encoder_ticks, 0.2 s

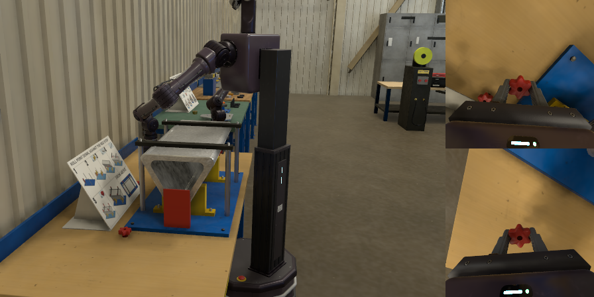R joints 66 21 -122 102 -53 -30 16, 278 -68 64, 0 0 -100, 47 88 0, 42. L joints 23 53 -50 84 -65 -32 72, 399 327 63, 0 0 -100, -48 -88 0, 42. Torso joints 857. Base. Camera -1114 1744 715, 58 -77 -27, -80 -60 2
2798,2287,662,3207,1440,1708,2224,42,2311,2651,1484,3008,1305,1689,2864,42,857,0,0,2048

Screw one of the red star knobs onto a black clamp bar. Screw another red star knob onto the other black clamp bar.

2838,2292,650,3241,1429,1726,2179,32,2343,2626,1486,2977,1278,1685,2863,32,858,0,0,2048
